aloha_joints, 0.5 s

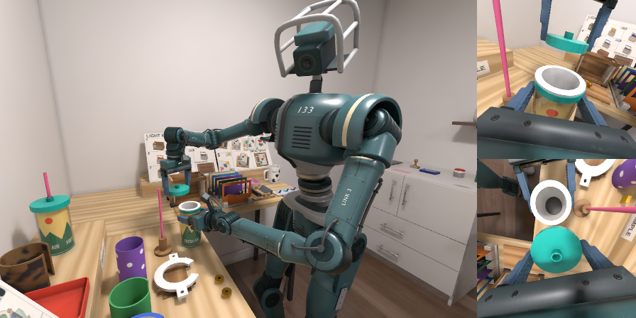R joints 53 53 -52 108 -108 102 -69, 436 -273 199, -1 0 -100, 91 41 0, 88. L joints 32 11 -75 86 -143 7 -3, 408 -193 119, 34 -92 -21, -94 -35 0, 79. Torso joints 485. Base. Camera 599 570 517, -44 -87 -23, -89 45 2
[0.566, 0.199, -1.310, 1.501, -2.496, 0.129, -0.045, 0.72, 0.921, 0.929, -0.909, 1.877, -1.893, 1.787, -1.210, 0.80, 0.485, 0.000, 0.000, 0.000]

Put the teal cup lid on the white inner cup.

[0.565, 0.200, -1.310, 1.501, -2.496, 0.128, -0.045, 0.63, 0.988, 0.889, -1.015, 1.947, -1.872, 1.771, -2.001, 0.71, 0.485, 0.000, 0.000, 0.000]
